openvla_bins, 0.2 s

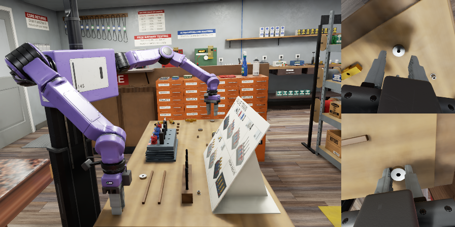R -157 281 744, 5 97 25, -7 25 -97, 26. L 270 -1 1605, 5 97 24, 72 13 -68, 43. Base. Camera 474, -5 -97 -25

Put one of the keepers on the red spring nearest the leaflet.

128 128 128 128 128 128 43 128 128 128 128 128 128 116 128 128 128
